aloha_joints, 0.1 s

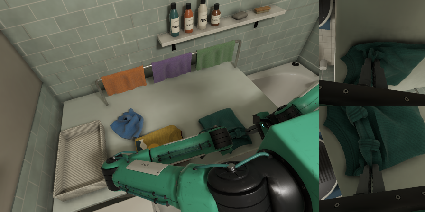R joints 69 40 -110 139 -155 71 26, 374 -72 45, 39 31 -87, 92 -14 36, 4. L joints 51 45 -90 140 27 -76 10, 369 79 52, 37 -32 -87, 93 13 34, 5. Torso joints 695. Base. Camera 4 381 820, 66 -10 -74, -29 -95 -13
[0.882, 0.777, -1.570, 2.442, 0.470, -1.327, 0.178, 0.04, 1.200, 0.701, -1.922, 2.418, -2.711, 1.230, 0.449, 0.04, 0.695, 0.000, 0.000, 0.000]

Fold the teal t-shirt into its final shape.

[0.881, 0.777, -1.570, 2.440, 0.470, -1.325, 0.177, 0.16, 1.201, 0.702, -1.922, 2.418, -2.709, 1.230, 0.449, 0.17, 0.695, 0.000, 0.000, 0.000]
